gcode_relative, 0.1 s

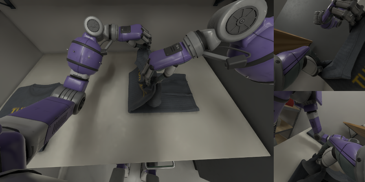R 367 -14 1022, -4 19 -98, -20 96 19, 3, tips 14 41 123, 20 59 126, 4 58 126, -13 51 121. L 578 31 1022, 38 -57 -73, 5 80 -60, 0, tips 17 -45 122, 21 -60 125, 4 -58 124, -12 -55 121. Base. Head 9 57. Camera 163 10 1275, 53 8 -84, 15 -99 0

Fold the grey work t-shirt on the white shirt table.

T1 G91 G1 X2.0 Y-9.7 Z-9.7 A-1.4 B-0.2 C0.0 S0.0
T2 G91 G1 X1.3 Y-9.9 Z-9.6 A1.3 B-0.2 C0.4 S0.0
